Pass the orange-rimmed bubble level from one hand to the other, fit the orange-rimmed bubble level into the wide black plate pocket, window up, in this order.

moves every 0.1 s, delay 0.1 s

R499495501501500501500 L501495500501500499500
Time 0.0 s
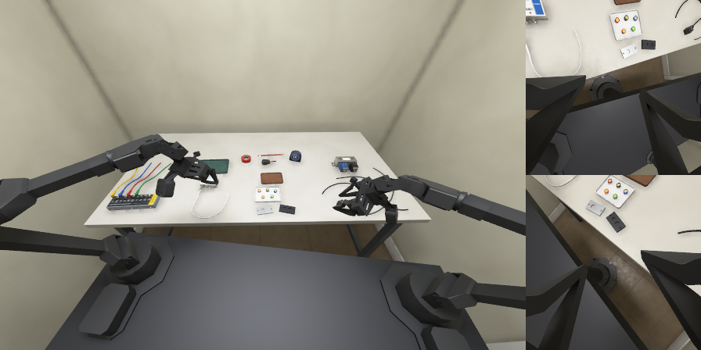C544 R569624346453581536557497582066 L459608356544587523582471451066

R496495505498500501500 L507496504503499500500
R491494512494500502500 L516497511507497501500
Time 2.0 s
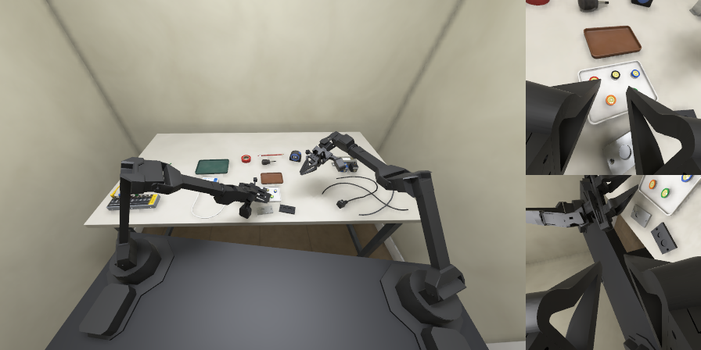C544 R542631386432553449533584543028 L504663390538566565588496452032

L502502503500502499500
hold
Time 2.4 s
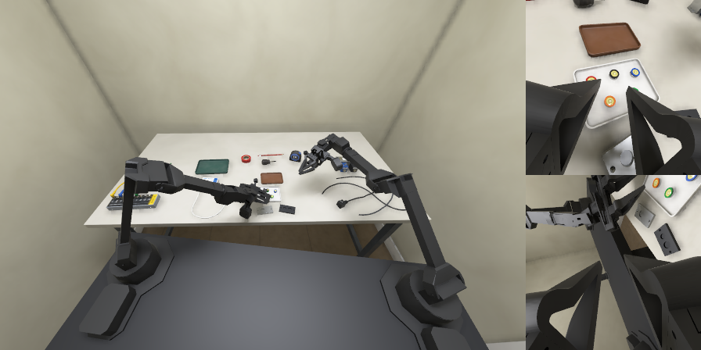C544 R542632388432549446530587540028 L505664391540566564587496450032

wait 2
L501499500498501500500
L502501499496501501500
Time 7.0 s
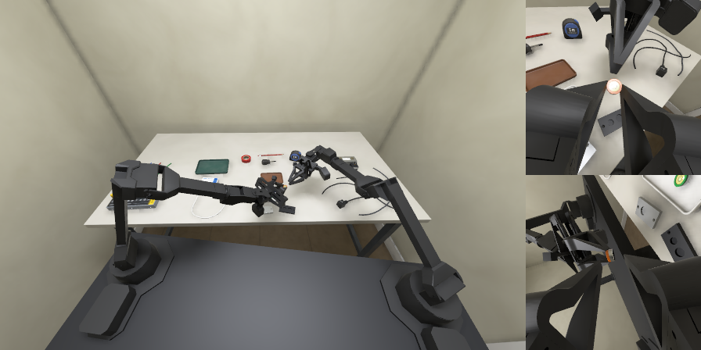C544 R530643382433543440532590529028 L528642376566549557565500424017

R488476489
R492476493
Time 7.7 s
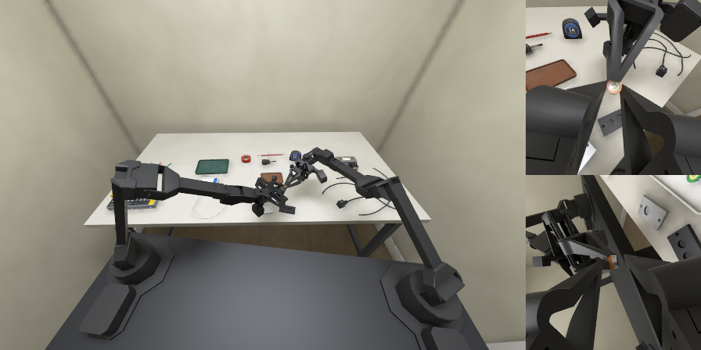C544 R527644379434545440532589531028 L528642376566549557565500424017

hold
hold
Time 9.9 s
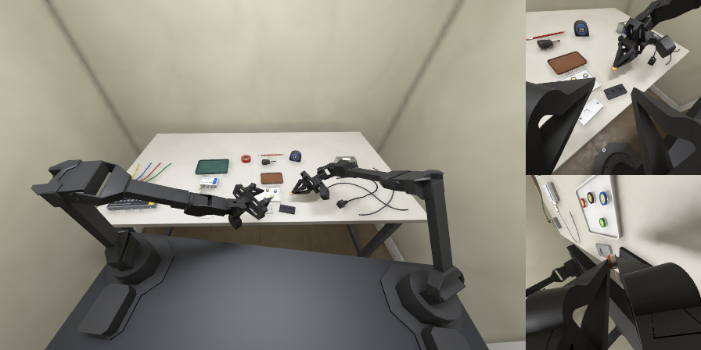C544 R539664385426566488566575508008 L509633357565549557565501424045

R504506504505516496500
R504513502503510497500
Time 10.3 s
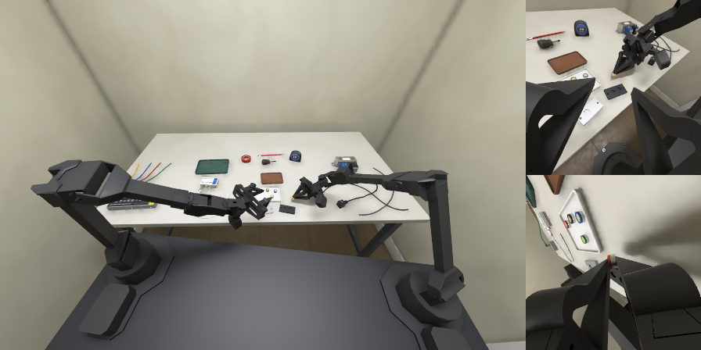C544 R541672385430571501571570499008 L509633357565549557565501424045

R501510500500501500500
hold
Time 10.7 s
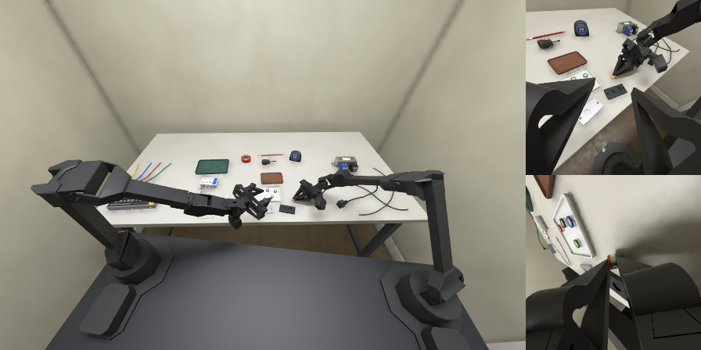C544 R542675385431572502572569499008 L508633357565549557565501424045

hold
R499498501
R499498502500501501510
hold
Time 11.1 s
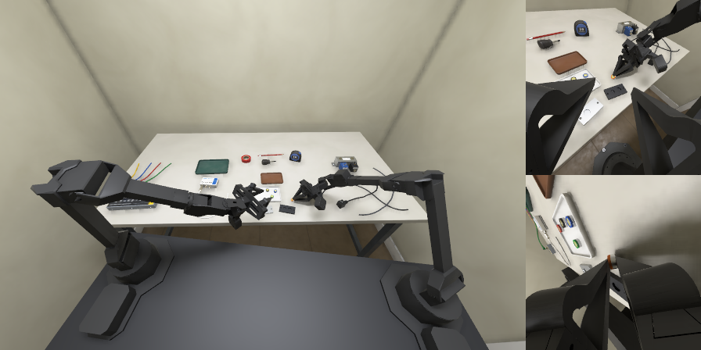C544 R542675385431572502572569499008 L508633357565549557565501424045

hold
hold
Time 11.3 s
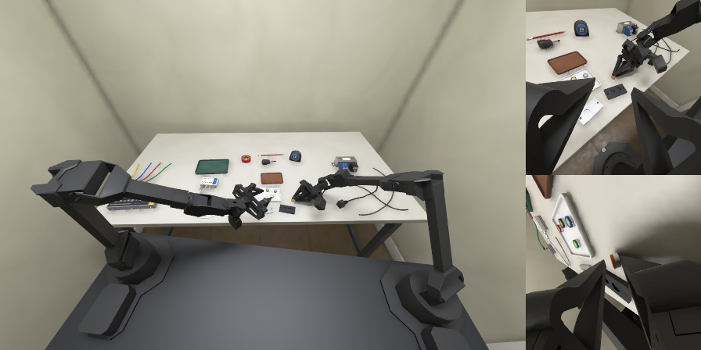C544 R542676385430572502572570498018 L508633357565549557565501424045

R499495503
R499487505503500502500
R500478506504500502500
R503475506
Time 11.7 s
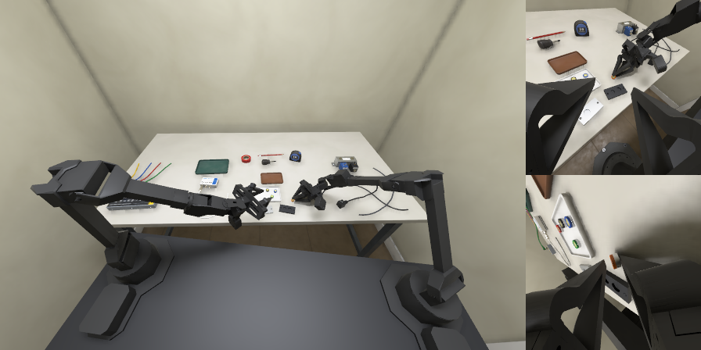C544 R542676385430572502572570498018 L508633357565549557565501424045

R506473505504500503500
R506468508
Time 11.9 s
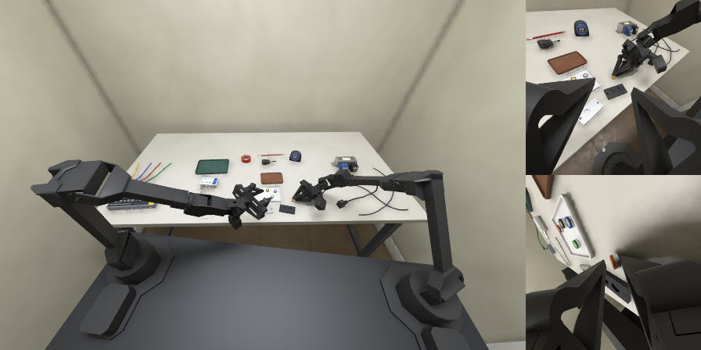C544 R542676385431572502572569498018 L508633357565549557565501424045

R503467510
R497476509503500502500
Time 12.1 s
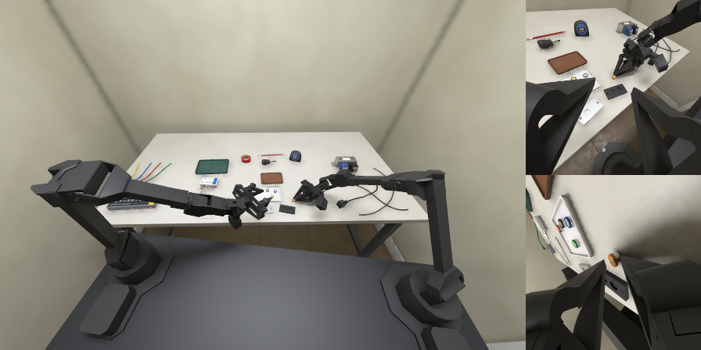C544 R543675385430572502572570498018 L508633357565549557565501424045

R491487506504497501500
R490489505517484501500
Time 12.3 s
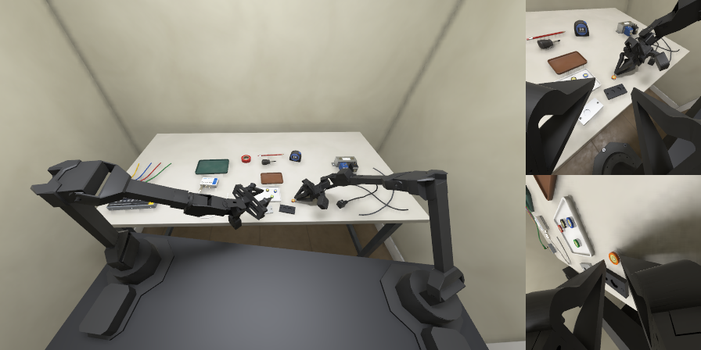C544 R544674385430572501572570498018 L508633357565549557565501424045

R491491503532469501514
R494494502543457500500
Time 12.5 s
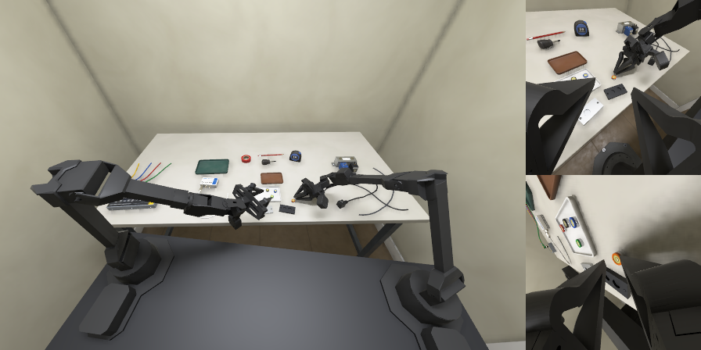C544 R543673386430572501572569509023 L508633357565549557565501424045

R495494503548452500500
R496494504549451500500
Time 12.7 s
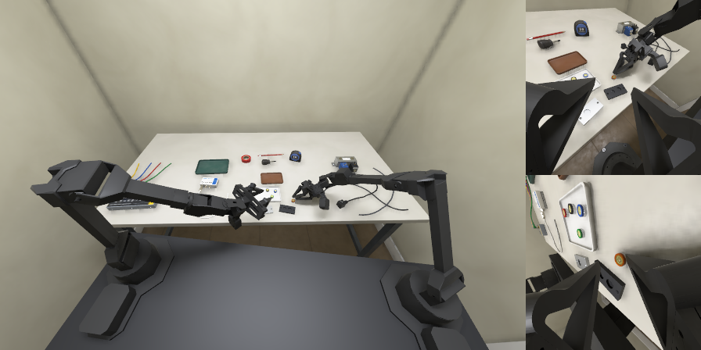C544 R543673385430572501568565534032 L508633357565549557565501424045

R496494504550450500500
R497494504550450500500
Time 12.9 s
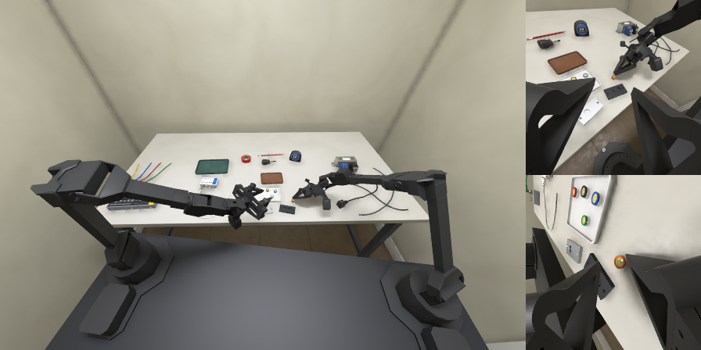C544 R542673386430572501549546574032 L508633357565549557565501424045

R497494503548453500500
R497494503535466501500
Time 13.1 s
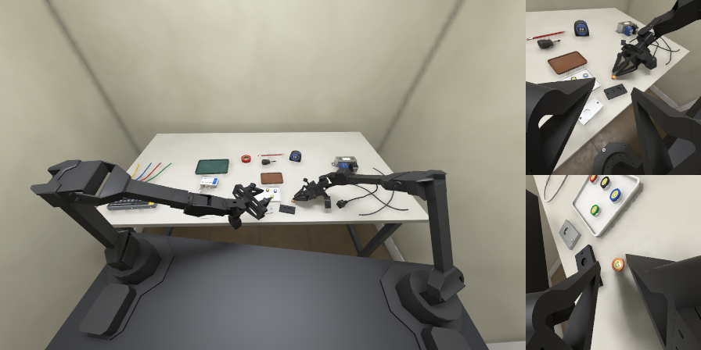C544 R542673386430572501531529590032 L508633357565549557565501424045

R497494503520481501500
hold
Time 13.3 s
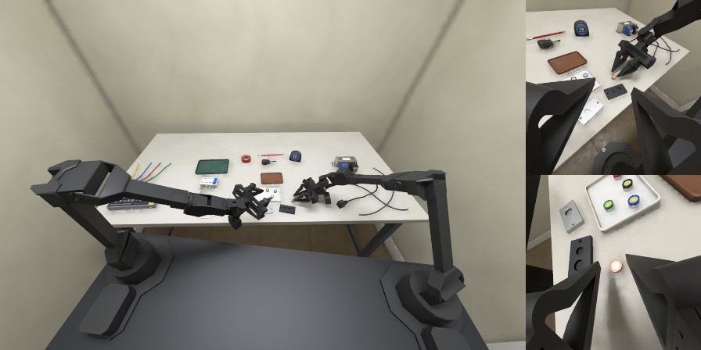C544 R542673386430572501505503600032 L508633357565549557565501424045

hold
hold
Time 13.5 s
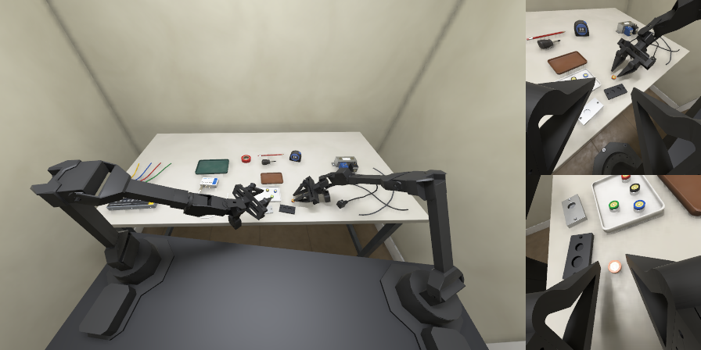C544 R542673386430571501502500600032 L508633357565549557565501424045

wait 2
R495484506504500497500
R493478509506500493500
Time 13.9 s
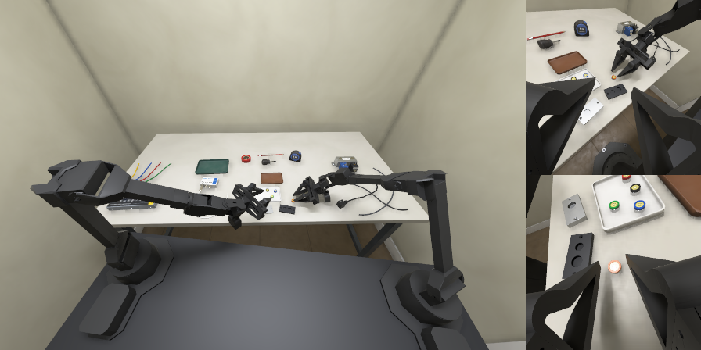C544 R542673386430572501502500600032 L508633357565549557565501424045

R493487509506499489500
R494497509506498487500
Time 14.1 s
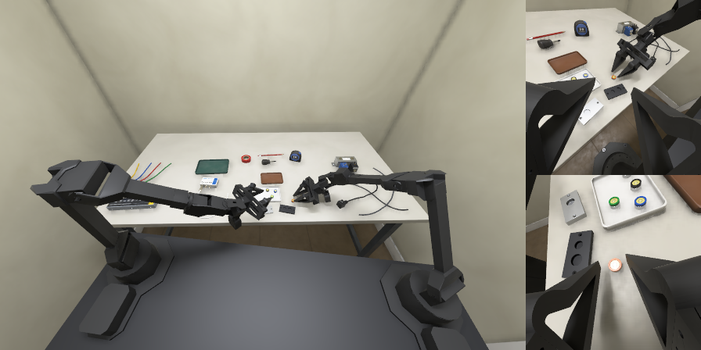C544 R542674385433574501503501600032 L508633357565549557565501424045

R495500508505498490500
R496501507
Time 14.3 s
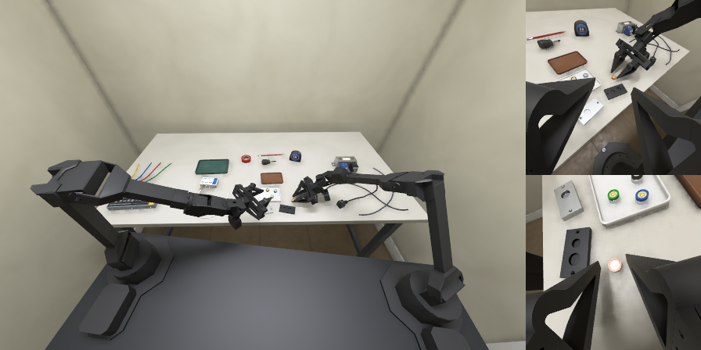C544 R542675386440580502502499600032 L508633357565549557565501424045

R496501505
R497498505502500500500
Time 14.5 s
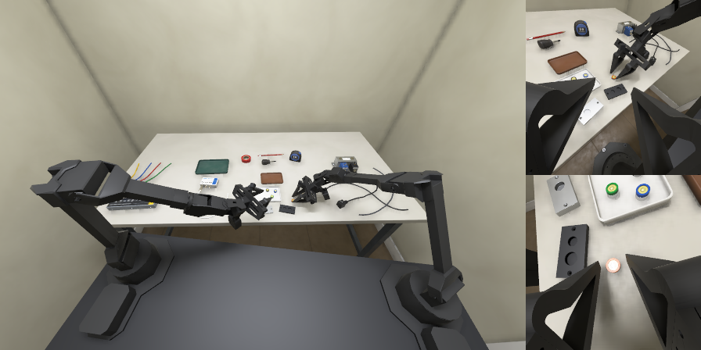C544 R542676386443582502501498600032 L508633357565549557565501424045

hold
hold
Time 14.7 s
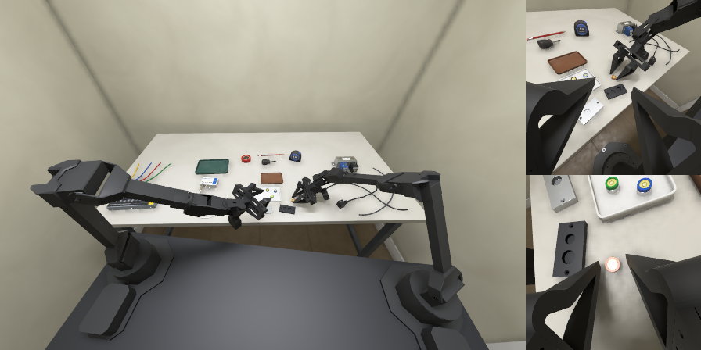C544 R542677386443582502500498600032 L508633357565549557565501424045

R497494505502500501468
hold
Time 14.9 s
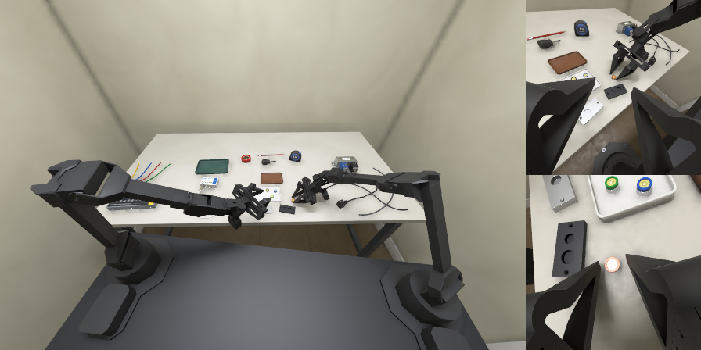C544 R542677386443582502501498600032 L508633357565549557565501424045

hold
hold
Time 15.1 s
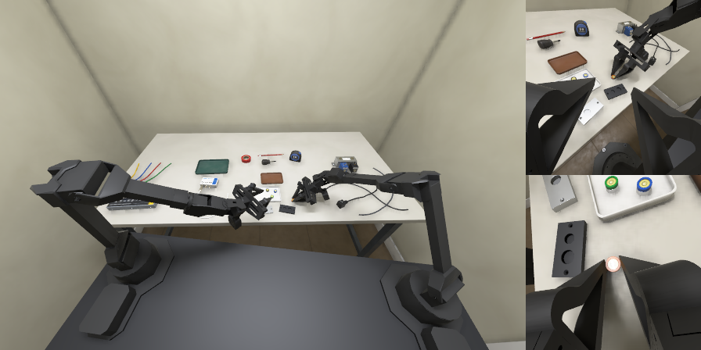C544 R542677386443582502501498600017 L508633357565549557565501424045

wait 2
R493475505504500501500
R489458504506499500500
R483450496507498496500
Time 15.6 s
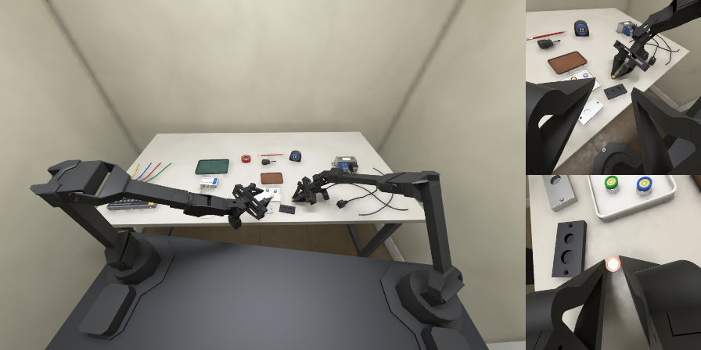C544 R542677386444583502501498600017 L508633357565549557565501424045

R479445488507497492500
R478449483507498488500
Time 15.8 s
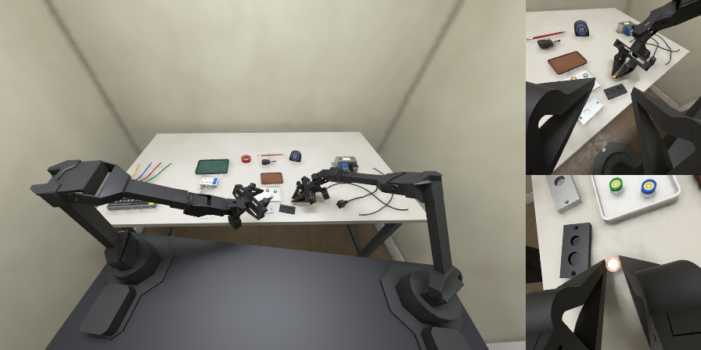C544 R540674385448585502500498600017 L508633357565549557565501424045

R480460481506499485500
R485477483506500483500
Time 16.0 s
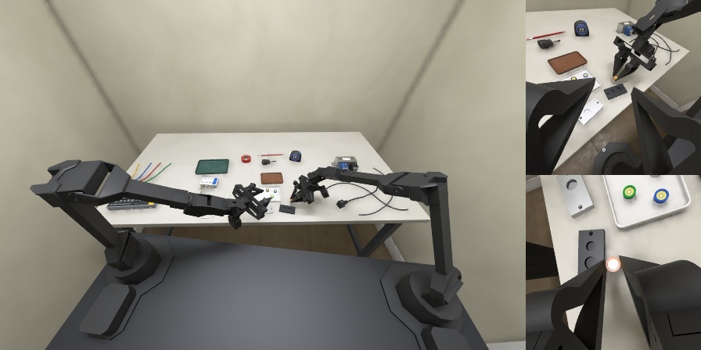C544 R538670381455589502500498600017 L508633357565549557565501424045

R489492485505500483500
R492496490505500487500
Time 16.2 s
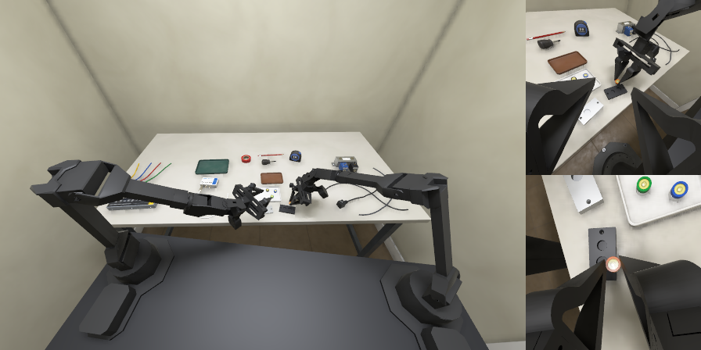C544 R536670377467594502500498600017 L508633357565549557565501424045

R494497495504500491500
R496498498503500494500
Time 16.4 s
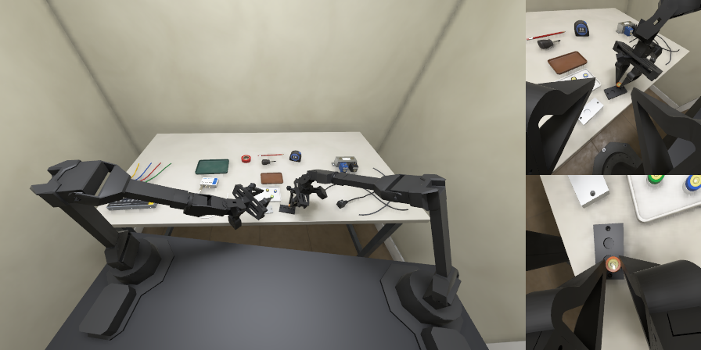C544 R536671375472596504500496600017 L508633357565549557565501424045

R496499500502500496500
R497498501
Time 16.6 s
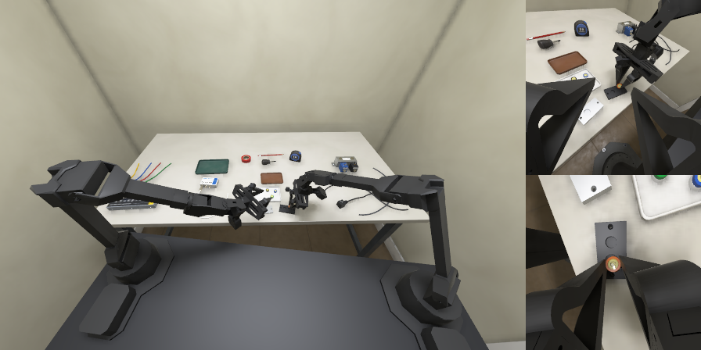C544 R536671374476597505500495600017 L508633357565549557565501424045

R496497502
hold
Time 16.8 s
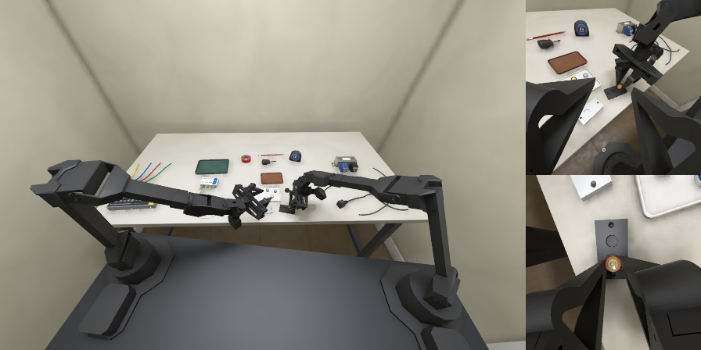C544 R536672374478597505500495600017 L508633357565549557565501424045

hold
hold
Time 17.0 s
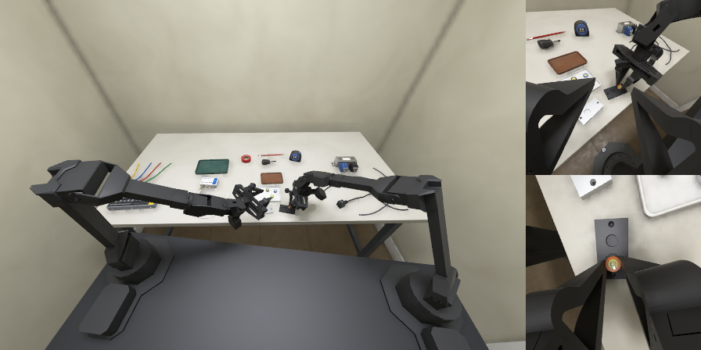C544 R536672374478597505500495600017 L508633357565549557565501424045

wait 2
R496496502501500501500
R496497502
R494490502503501503500
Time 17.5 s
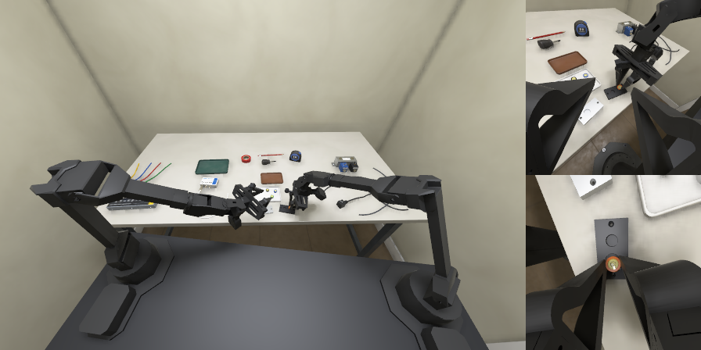C544 R536673374478597505500495600017 L508633357565549557565501424045

R492485503505502505500
R492493501503501505500
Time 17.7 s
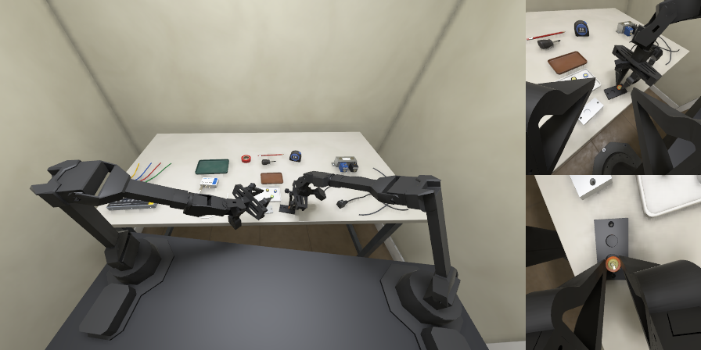C544 R536673374477597506501494600017 L508632357565549557565501424045

R494500499501500505500
R493493501502500510500
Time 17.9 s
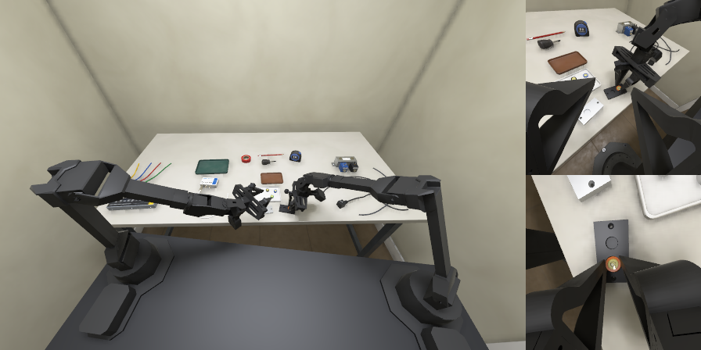C544 R535674374476597506501494600017 L508632357565549557565501424045

R493485504503500515500
R495482506503500519500
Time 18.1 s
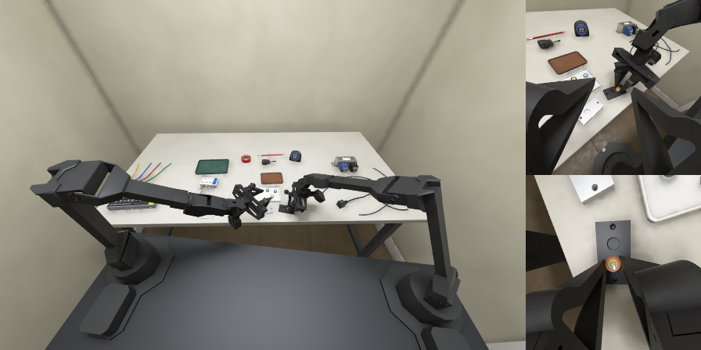C544 R534675374472596506501494600017 L508632357565549557565501424045

R498481505504500520500
R500482505503501519500
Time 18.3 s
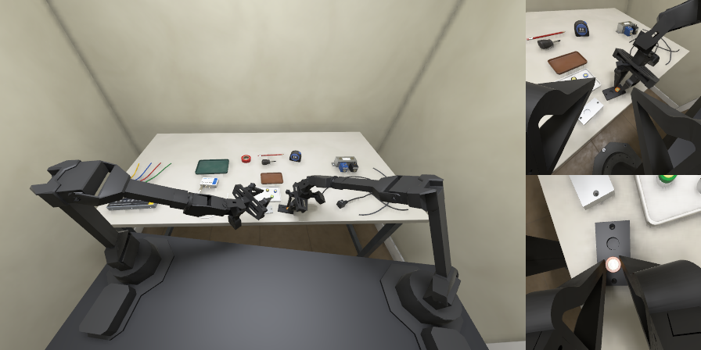C544 R534675374464593505500494600017 L508632357565549557565501424045

R501484504503502516500
R502493502501502510500
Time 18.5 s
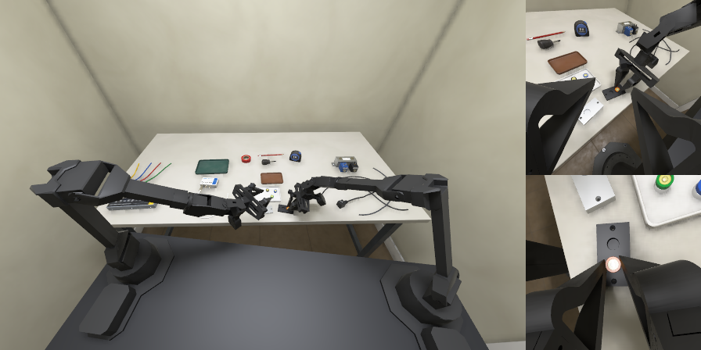C544 R534675373456590505500494600017 L508632357566549557565501424045

R503502500500502505500
R503504500499501502500
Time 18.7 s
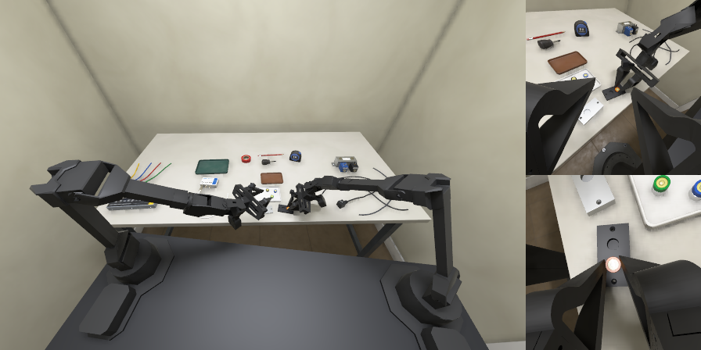C544 R534675373451587505502495600017 L508632357566549557565501424045

hold
R503504500
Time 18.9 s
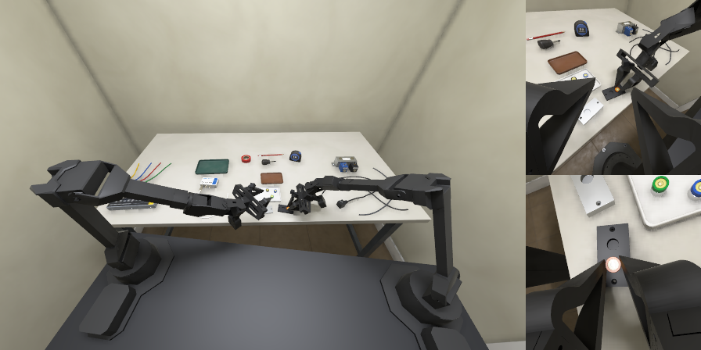C544 R534675373450587505502495600017 L508632357566549557565501424045

hold
R503504500500500500511
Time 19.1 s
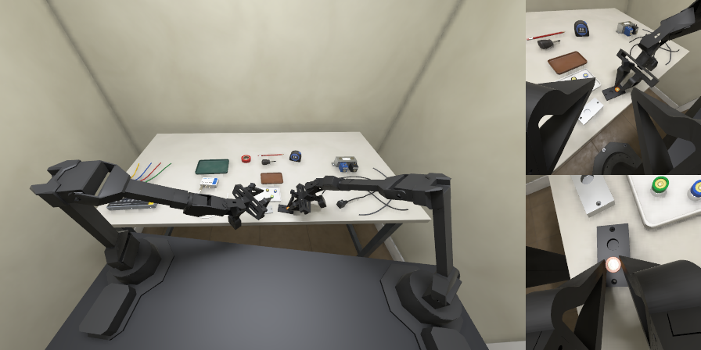C544 R534675373450587505502495600017 L508632357566549557565501424045

hold
R503504499
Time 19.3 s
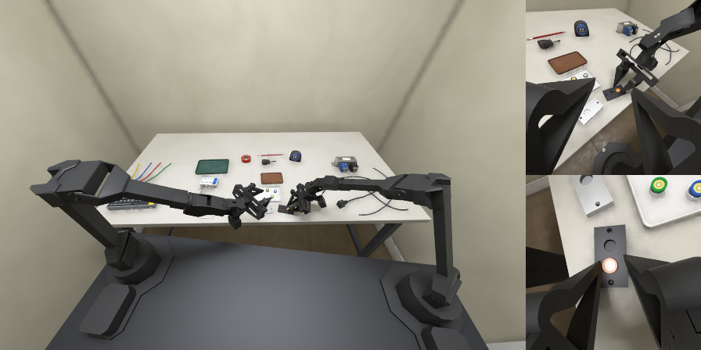C544 R534675374450586506502495600028 L508632357566549557565501424045

hold
R503500499500500499500
R500480503502500501500
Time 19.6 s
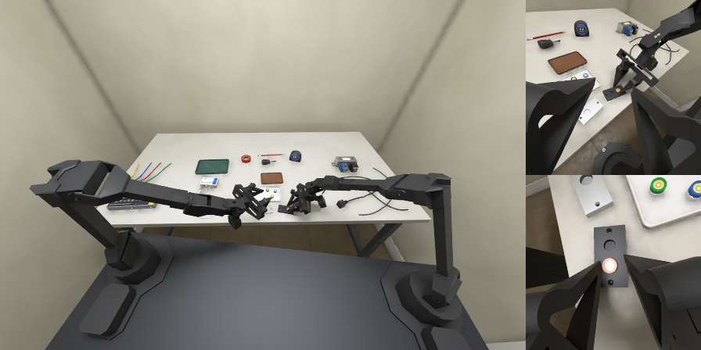C544 R534675374450586506502495600028 L508632357566549557565501424045

R498458506504500502517
R502443506
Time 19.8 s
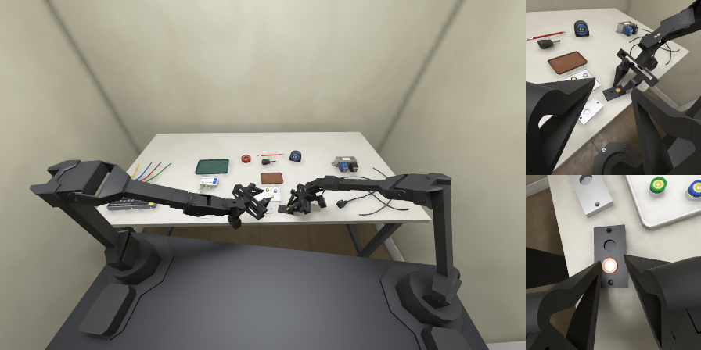C544 R534675373450587505503496600028 L508632357566549557565501424045

R506432506
R513430506
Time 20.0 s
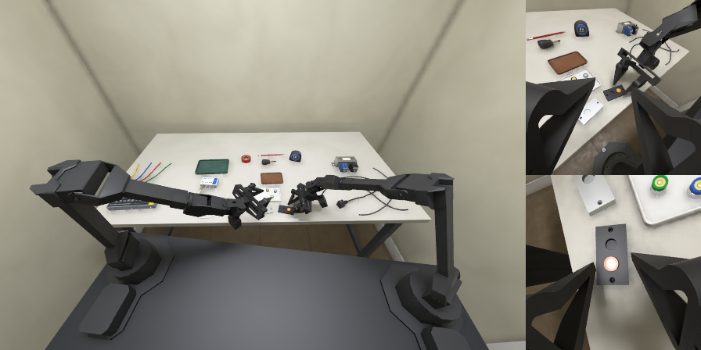C544 R535673373451587504502496600045 L508632357566549557565501424045

R519437504505501503500
R521450502
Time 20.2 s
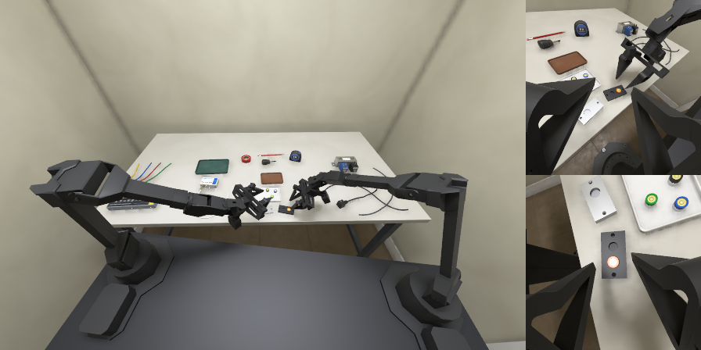C544 R537665373450587505502495600045 L508632357566549557565501424045

R518461502
R512470502
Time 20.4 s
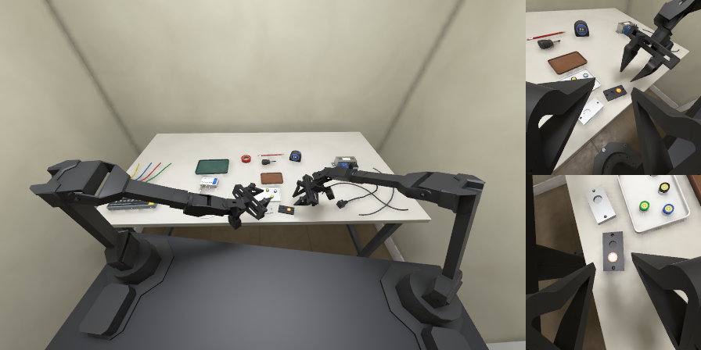C544 R541658373451587506503495600045 L508632357566549557565501424045

hold
R502478502
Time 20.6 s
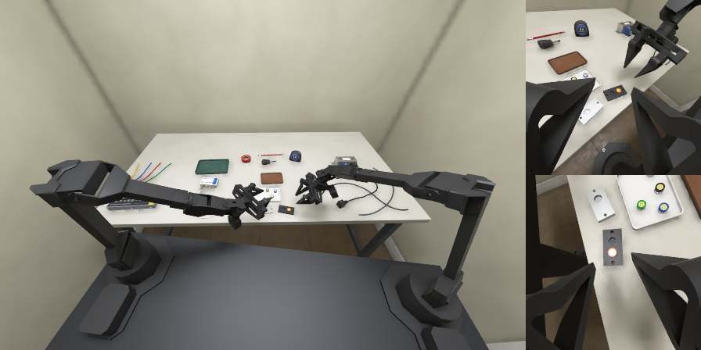C544 R542657373451587506503495600045 L508632357566549557565501424045

hold
hold
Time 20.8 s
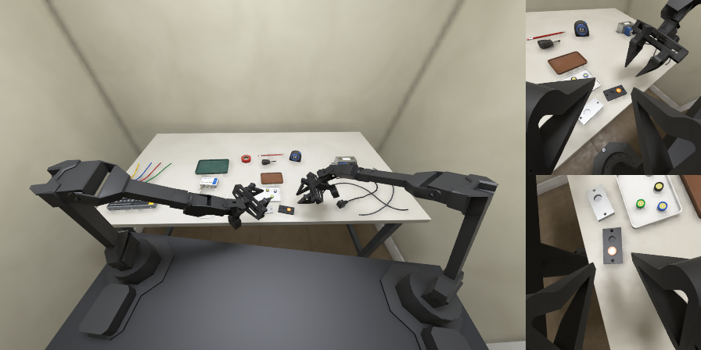C544 R543657373451587506503495600045 L508632357566549557565501424045

hold
hold
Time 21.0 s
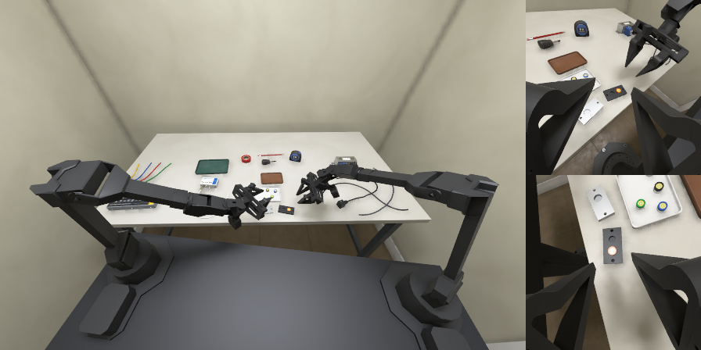C544 R543657373451587506503495600045 L508632357566549557565501424045

hold
hold
